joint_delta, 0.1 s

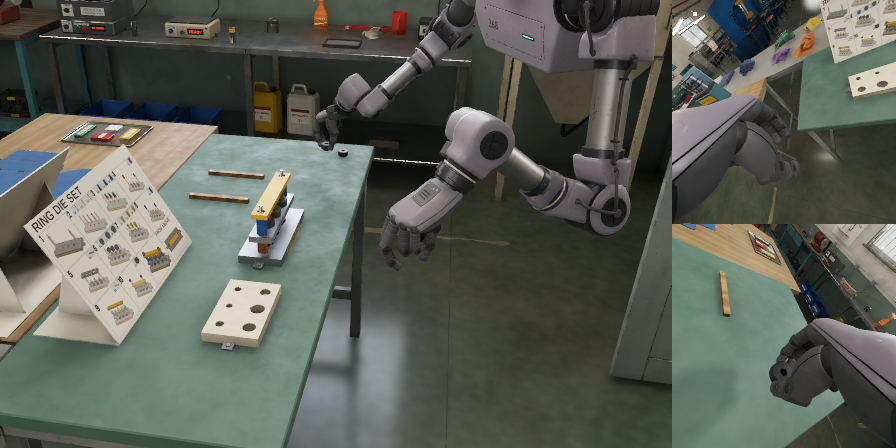R joints -38 50 90 1 -50 102, 238 -646 119, 0 -1 -100, 33 -94 1, 25, tips 15 27 124, 22 67 125, 5 67 125, -12 41 57, -27 39 53. L joints -1 13 129 10 -91 8, 438 310 314, 0 0 -100, -100 0 0, 36, tips 15 -21 124, 23 -72 125, 5 -72 126, -11 -40 66, -27 -37 59. Torso joints 673. Base. Camera 873 1113 869, -31 -82 -48, -94 35 2

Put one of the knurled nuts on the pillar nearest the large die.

R517491566492470427485t503528489i499484495m500485494r500501498l500501498 L500500500500500500501t500500500i500501500m500500500r500500500l500500500 B500500500
